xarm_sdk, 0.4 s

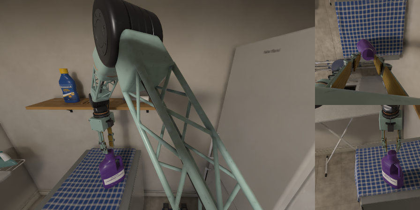R 650 546 335, 0 0 -100, 98 -21 0, 56. Camera 73 210 849, 94 0 -34, 0 -100 0
arm.set_servo_cartesian([650.5, 546.3, 334.6, -179.9, 0.1, 77.7])
arm.set_gripper_position(271)

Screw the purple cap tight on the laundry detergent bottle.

arm.set_servo_cartesian([650.9, 546.8, 388.9, -180.0, -0.2, 77.5])
arm.set_gripper_position(568)
